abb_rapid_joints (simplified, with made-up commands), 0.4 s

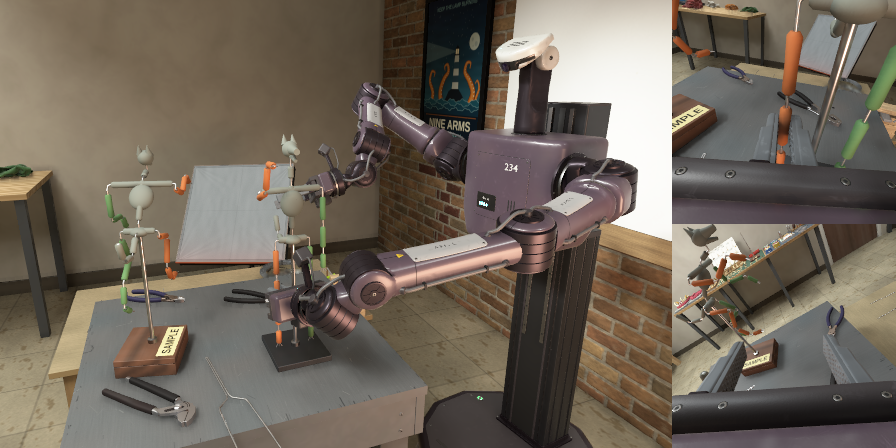R joints 138 45 -133 125 -56 -52 -167, 604 -231 1019, 95 -19 -26, -28 -88 -39, 80. L joints 80 14 -84 29 -41 63 43, 705 -5 896, 7 -98 -21, -100 -7 0, 11. Torso joints 581. Base. Camera 1003 791 1281, -45 -85 -28, -88 47 0
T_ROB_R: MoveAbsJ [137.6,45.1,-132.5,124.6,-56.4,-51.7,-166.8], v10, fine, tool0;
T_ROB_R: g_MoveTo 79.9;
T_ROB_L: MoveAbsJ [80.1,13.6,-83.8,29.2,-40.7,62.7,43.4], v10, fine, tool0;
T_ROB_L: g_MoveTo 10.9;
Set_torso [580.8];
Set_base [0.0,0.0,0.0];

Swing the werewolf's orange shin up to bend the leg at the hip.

T_ROB_R: MoveAbsJ [137.6,45.1,-132.6,124.6,-56.4,-51.7,-166.9], v10, fine, tool0;
T_ROB_L: MoveAbsJ [85.9,15.4,-90.2,32.7,-45.4,57.9,42.8], v80, fine, tool0;
T_ROB_L: g_MoveTo 0.3;
